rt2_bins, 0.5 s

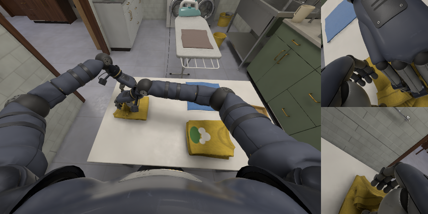R 444 198 76, 2 15 -99, 15 98 15, 48, tips 15 15 124, 21 78 126, 4 79 125, -13 79 121, -28 81 109. L 549 193 79, 1 17 -99, 5 98 17, 49, tips 15 -15 124, 21 -79 125, 4 -79 125, -13 -79 122, -27 -81 109. Base. Head 0 57. Camera 120 0 593, 54 0 -84, 0 -100 0

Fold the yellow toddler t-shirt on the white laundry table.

0 127 126 129 138 128 130 121 128 128 128 128 128 128 128 128 128 128 129 128 128 128 128 127 126 129 142 127 128 124 128 128 128 128 128 128 128 128 128 128 128 128 128 128 128 128 128 128 128 128
